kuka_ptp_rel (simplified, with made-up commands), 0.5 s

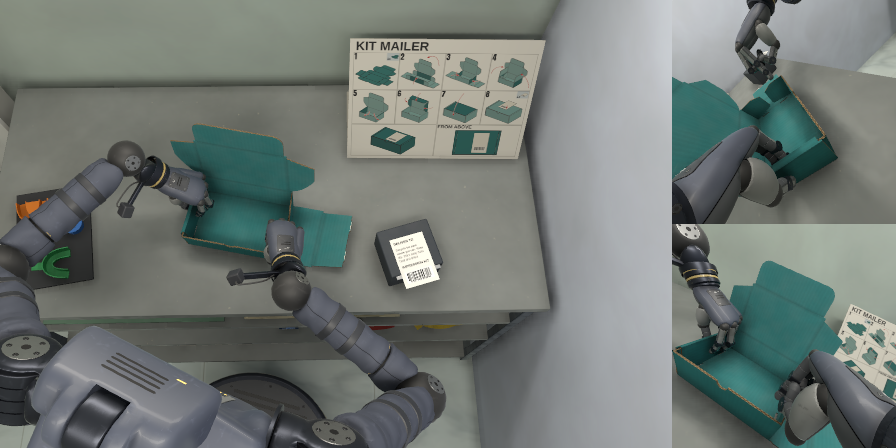R joints 29 28 -60 121 4 -67 64, 468 12 98, 19 32 -93, 94 20 26, 0, tips 21 44 80, 18 47 124, 6 44 74, -10 40 66, -22 39 60. L joints 39 45 -46 86 89 -70 -63, 514 207 39, 2 -2 -100, -10 99 -2, 3, tips 15 -33 124, 23 -51 124, 6 -52 124, -10 -43 56, -22 -41 51. Torso joints 775. Base. Camera 80 -228 1314, 35 9 -93, 26 -96 1

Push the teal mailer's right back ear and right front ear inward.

R: PTP_REL {A1 -5.94, A2 -7.92, A3 -5.76, A4 -1.24, A5 -18.03, A6 -0.79, A7 2.77}
L: GRIP(0.0)
